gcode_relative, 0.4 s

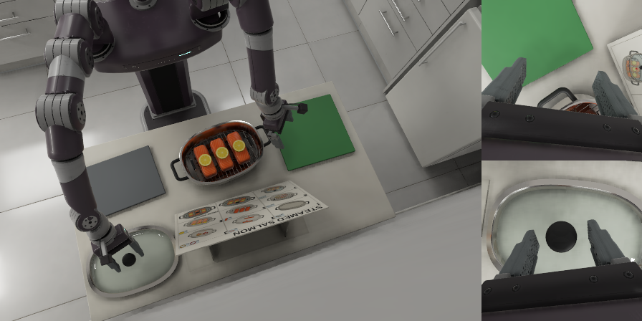R 692 -292 57, 55 16 -82, 26 -97 -1, 69. L 483 299 140, 27 33 -90, 77 -64 -1, 94. Base. Camera 818 -42 1128, -28 16 -95, 35 94 6

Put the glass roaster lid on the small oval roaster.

T1 G91 G1 X-0.6 Y0.4 Z-0.9 A0.0 B0.0 C0.0 S29.0
T2 G91 G1 X0.0 Y0.0 Z0.0 A0.0 B0.0 C0.0 S94.0
